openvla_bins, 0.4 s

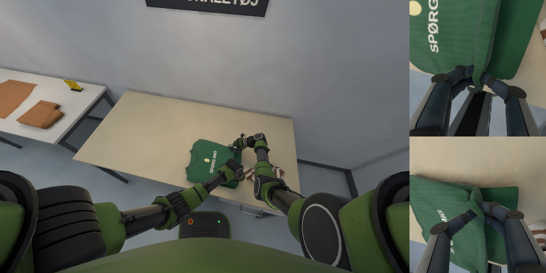R 205 98 1040, -26 41 87, 94 31 13, 1, tips 0 -9 142, 12 9 144, -12 10 145. L 156 273 930, -26 42 87, 94 31 13, 3, tips 0 10 142, 12 -10 145, -12 -10 145. Base. Head 0 57. Camera 1831, 0 -54 -84

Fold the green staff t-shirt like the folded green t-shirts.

146 137 134 123 127 129 0 128 128 128 128 128 128 128 128 128 146 136 134 124 127 128 0 128 128 128 128 128 128 128 128 128 128 128 128 128 128
